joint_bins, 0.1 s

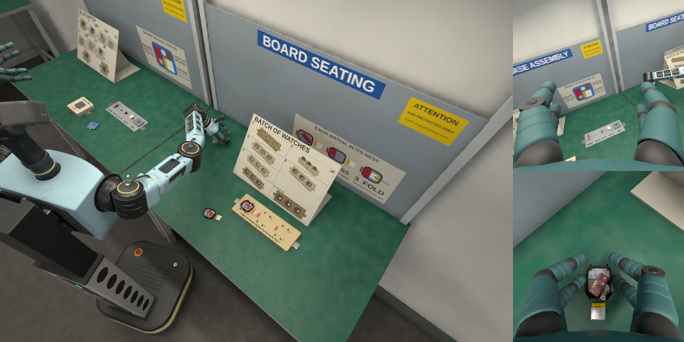R joints 72 17 -79 47 -143 88 11, 655 -289 846, 22 -56 -80, -93 -37 0, 29, tips 19 -24 131, 19 21 130, -19 28 131, -19 -27 131. L joints 24 51 50 118 -78 87 -115, 397 379 1294, 81 -58 -7, -58 -77 -28, 112, tips 19 66 131, 19 -66 131, -19 -66 131, -19 66 131. Torso joints 661. Base. Camera -232 -727 1891, 57 18 -81, 30 -95 0

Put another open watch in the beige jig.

128 128 128 128 128 128 128 83 128 128 128 128 128 128 128 127 128 128 128 128 128 128 128 128 128 128 128 255 128 128 128 128 128 128 128 128 128 128 128 128 128 128 128 128
